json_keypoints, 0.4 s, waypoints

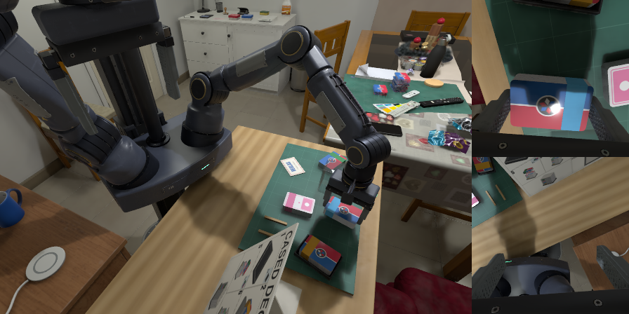R 414 -165 488, 0 0 -100, 0 -100 0, 110. L 605 227 60, 0 -1 -100, -99 -14 0, 87. Base. Camera 726 -254 647, -57 48 -67, 67 74 -5
{"right": {"points": [413.8, -165.0, 607.9, 413.6, -100.0, 487.9, 413.5, -230.0, 487.9]}, "left": {"points": [605.4, 227.2, 179.6, 551.9, 218.9, 59.8, 658.2, 234.3, 59.4]}, "base": [0.0, 0.0, 0.000]}

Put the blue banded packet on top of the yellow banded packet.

{"right": {"points": [413.7, -165.8, 607.8, 413.6, -100.7, 487.9, 413.5, -230.7, 487.8]}, "left": {"points": [620.1, 128.3, 201.8, 573.1, 123.1, 81.9, 666.5, 133.9, 81.7]}, "base": [0.3, -0.2, 0.000]}
